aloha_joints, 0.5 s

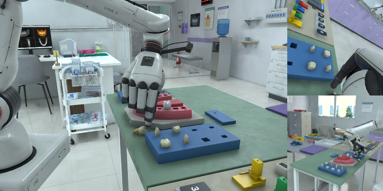R joints -22 11 102 -65 108 89, 513 50 55, -7 1 -100, -12 -99 0, 4, tips 21 48 176, 23 85 179, 9 62 104, -14 57 92, -30 56 83. Torso joints 355. Base. Camera 571 -543 301, -12 95 -28, 99 12 -2
[-0.375, 0.195, 1.786, -1.137, 1.892, 1.550, 0.03, 0.021, 0.048, 0.176, 0.023, 0.085, 0.179, 0.009, 0.062, 0.104, -0.014, 0.057, 0.092, -0.030, 0.056, 0.083, 0.355, 0.000, 0.000, 0.000]

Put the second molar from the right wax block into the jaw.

[-0.313, 0.337, 1.615, -1.205, 2.170, 1.200, 0.13, 0.021, 0.039, 0.176, 0.022, 0.094, 0.178, 0.009, 0.062, 0.105, -0.014, 0.057, 0.093, -0.030, 0.056, 0.085, 0.355, 0.000, 0.000, 0.000]
